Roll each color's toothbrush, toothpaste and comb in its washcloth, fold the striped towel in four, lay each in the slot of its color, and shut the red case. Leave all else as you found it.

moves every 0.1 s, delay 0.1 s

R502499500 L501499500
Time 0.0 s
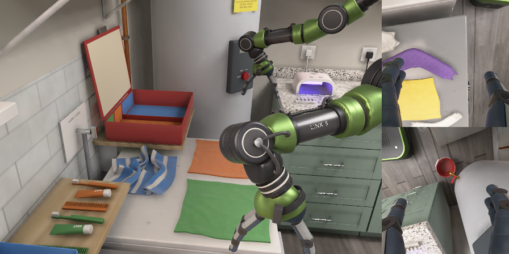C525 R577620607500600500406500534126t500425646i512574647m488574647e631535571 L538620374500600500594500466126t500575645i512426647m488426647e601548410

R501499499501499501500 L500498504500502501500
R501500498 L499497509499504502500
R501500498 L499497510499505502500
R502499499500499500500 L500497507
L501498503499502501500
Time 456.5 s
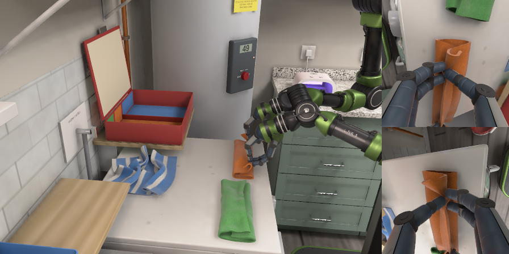C525 R557642538461592506591539488000t500493642i512508645m488509644e674606566 L552642498461592505409461513000t500507643i512492645m488493645e657606439

Lm500509496
Li500509496
hold
Rt500508497i500493497m500493498
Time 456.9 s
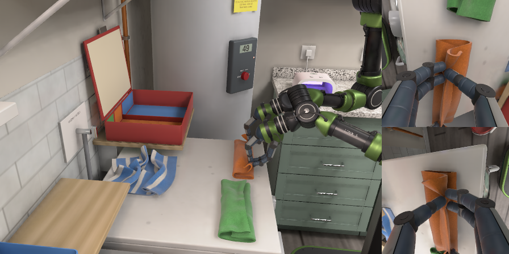C525 R558643538461592506591539488000t500493642i512508645m488509644e674606566 L552643498461592505409461513000t500507643i512493645m488494645e657606439

Rt500506498i500495498m500495499 Lt500493497i500506498m500505498
R502499500 L502499499t500501500i500499500m500498500
R503499499t500503499i500498499m500498499 L503499499500499500500t500507502i500494501m500493501
R504499499500500499500t500495502i500504501m500503501 L504499499500499499500t500509502i500493501m500492501
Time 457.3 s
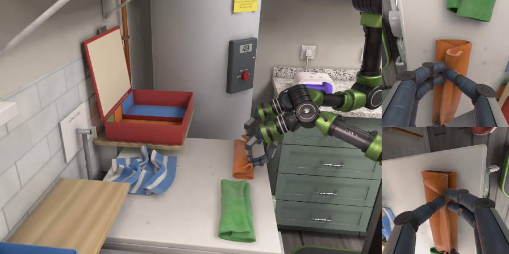C525 R558643538461592506591539488000t500492643i512508645m488509645e675606567 L552642498461592505409461513001t500509644i512491646m488491645e657606439

R505499499t500491502i500507501m500507501 L505500500t500510502i500492501m500491501
R506499499499500498500t500490502i500508501m500507501 L505500500500500498500t500506501m500495501
R507499499499500497500t500492501i500507501m500506501 L506499500500500497500m500496500
R508499499499500495500t500495501i500505501m500505501 L507498499500500495500t500503500i500497500m500497500
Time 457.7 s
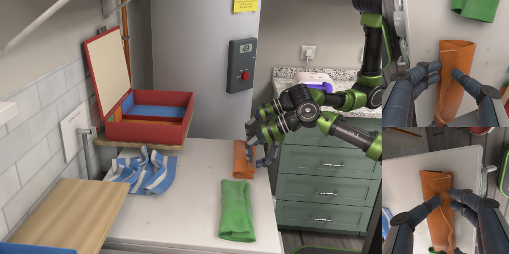C525 R560642538463593505592537488016t500483645i512516646m488516646e675606567 L554643498463593505408463512018t500518646i512483647m488483647e657606439

R508499499499500494500 L509498499499500494500
R509499499499500492500t500498500i500502500m500503500 L510499499499500493500i500498500m500498500
R510498498499500492500 L510499499499500492500
R510498498499500492500t500498500i500502500 L510499499499500492500t500501500i500499500m500499500
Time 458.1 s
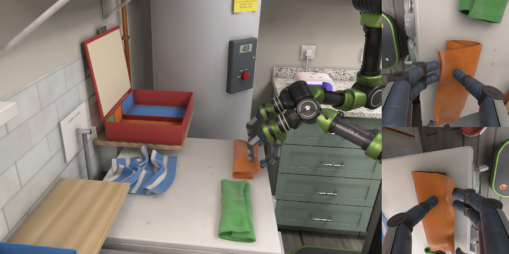C525 R563642537471596504595529487023t500480645i512519647m488519647e674606566 L557642497471596504405470512023t500520646i512481647m488481646e657606439

R511499498499500492500t500499500 L511499498499500492500i500499500m500499500
R511499499499500492500t500499500m500501500 L511499498499500492500t500502500i500498500m500498500
R511499499499500492500t500499500i500501500 L511499498499500492500t500501500m500499500
R510499499499500493500t500498500i500502500m500502500 L510499499499500493500t500502500i500498500m500498500
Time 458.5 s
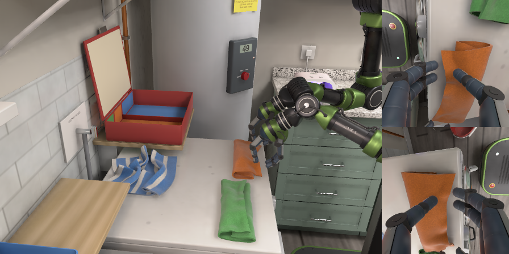C525 R566642537480598503597520487025t500478645i512520647m488520647e673607566 L561642497480598503403480513026t500522646i512479647m488479646e656607440

R510498498499500493500 L511498499499500493500
R511496498499500492500t500497500i500503500m500503500 L510496499499500493500t500503500i500497500m500497500
R510494499499500492500 L510494499499501492500
R508493499499500493500t500496500i500504500m500504500 L508493499499500493500t500503500i500496500m500496500
